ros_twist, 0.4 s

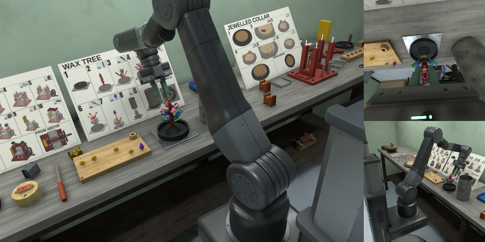R 524 30 129, -50 -1 -87, 2 -100 0, 20. Base. Camera -280 338 584, 76 -35 -54, -47 -88 -10

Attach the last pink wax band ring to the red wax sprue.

twist: {linear: {x: -0.014, y: 0.000, z: -0.015}, angular: {x: -0.02, y: 0.02, z: 0.03}}
gripper: {position: 0.000}
cmd_vel: {linear: {x: 0.000, y: 0.000}, angular: {z: 0.000}}
